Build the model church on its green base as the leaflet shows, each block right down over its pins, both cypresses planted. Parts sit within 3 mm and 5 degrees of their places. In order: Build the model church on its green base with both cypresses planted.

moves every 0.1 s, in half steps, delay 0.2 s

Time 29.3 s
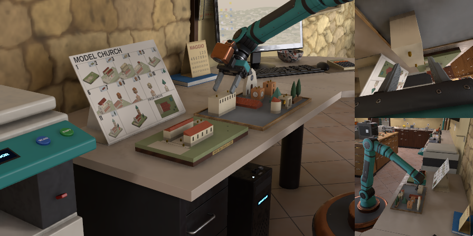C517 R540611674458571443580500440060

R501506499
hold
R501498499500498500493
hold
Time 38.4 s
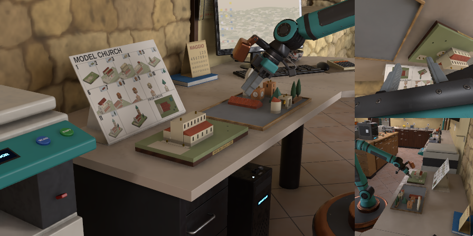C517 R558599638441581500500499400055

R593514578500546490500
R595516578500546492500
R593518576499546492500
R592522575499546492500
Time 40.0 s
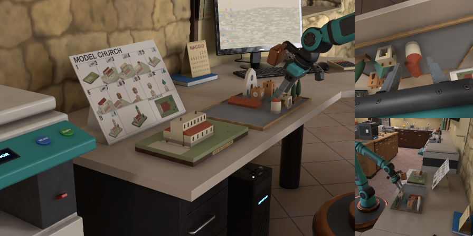C517 R593610669460587530441500419055

R483556514
R488556510
R494542505
R498528501
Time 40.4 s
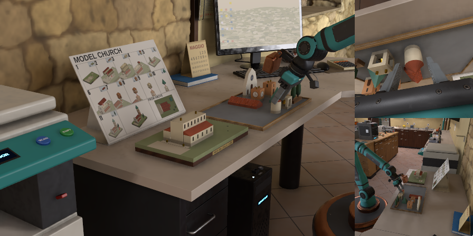C517 R590619671460587529441500419055

hold
R503506500
hold
R500498500500500500494
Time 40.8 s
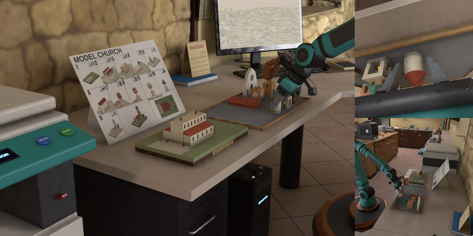C517 R590623671460587530441500419055

R502498499
hold
hold
hold
R500498500500500500481
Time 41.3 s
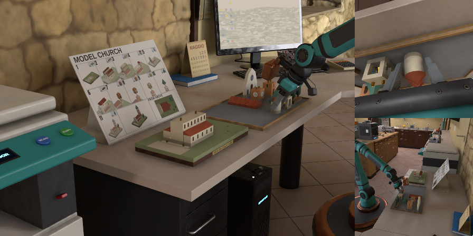C517 R590623671460587530441500419049

hold
hold
hold
hold
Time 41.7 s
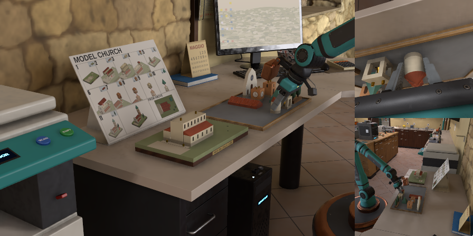C517 R590623672460587530441500419041

hold
R499484498500498500500
R492468494500494500500
R471454475500482500500
R449452454500470500500
R429456439500458500500
R420464429498450501500
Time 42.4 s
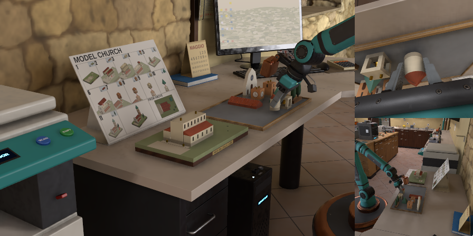C517 R588619670459587528444500417041

R414472426499446503500
R413480423497446504500
R414484423499446503500
R414484423498446501500
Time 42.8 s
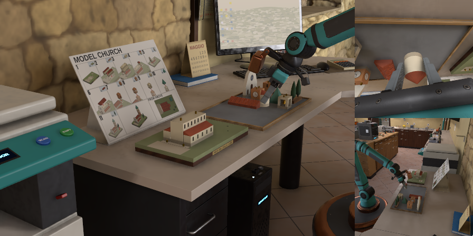C517 R575613659454587517468501405041

R415486422498446500500
R415488422498446500500
R416490422498446502500
R416492422498446502500
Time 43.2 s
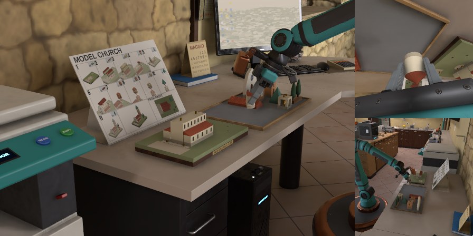C517 R558610644451587499504501400041

R416492422498446502500
R418494423498446502500
R416494423498446501500
R418498423497446501500
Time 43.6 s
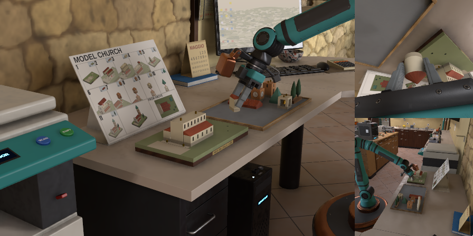C517 R545609633453587485532501405041

R418500423497446501500
R420502425497446501500
R429508433497452501500
R441514442497458500500
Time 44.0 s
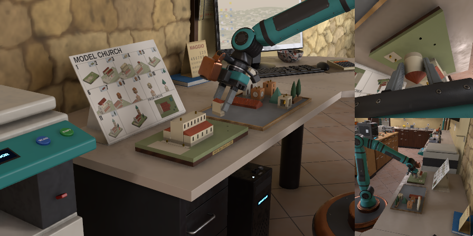C517 R530609619460587471560501420041

R461518460499472501500
R476520476499484501500
R491512490
R497506497500498500500
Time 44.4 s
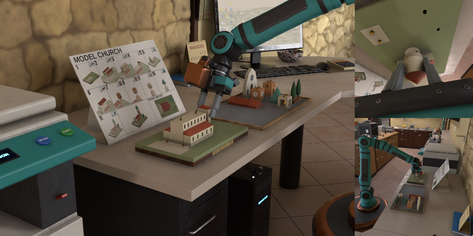C517 R519612609470587461579500439041

hold
hold
hold
R500502497
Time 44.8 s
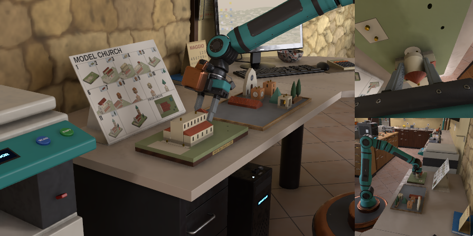C517 R518614608470587460580500441041

R499506496
R499510496501498502500
R500510497
R500510497
R502510499
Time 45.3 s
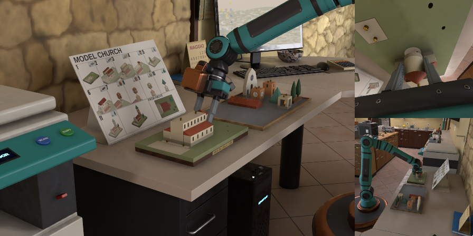C517 R517615608470587460581501441041

R502510499
R502510499
R502510499
R502508499
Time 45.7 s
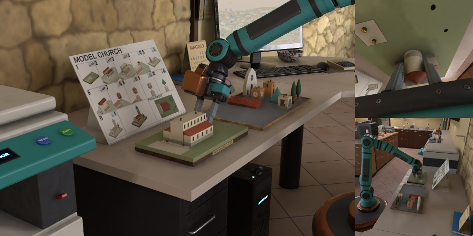C517 R517617607470587460581501441041

hold
hold
R500500500502500499510
R500498500
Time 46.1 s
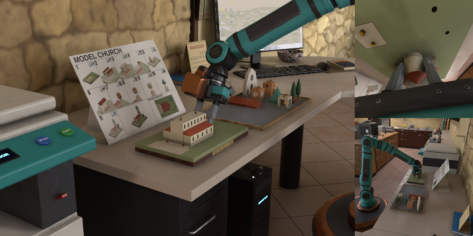C517 R517618607470587460581501441041

hold
hold
hold
hold
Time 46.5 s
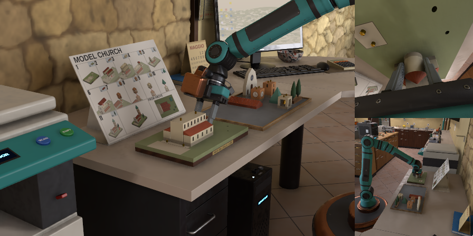C517 R517618607471587460581500441041

hold
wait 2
R502482499
R501464502
R509432516498500501500
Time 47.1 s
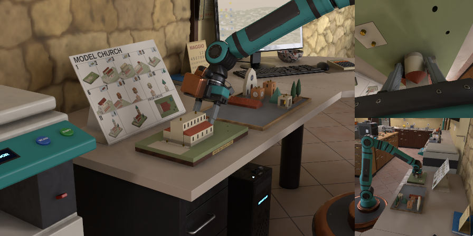C517 R517618607471587460581500441051

R517412535
R533408564497500503500
R544420586495500504500
R551442606495500504500
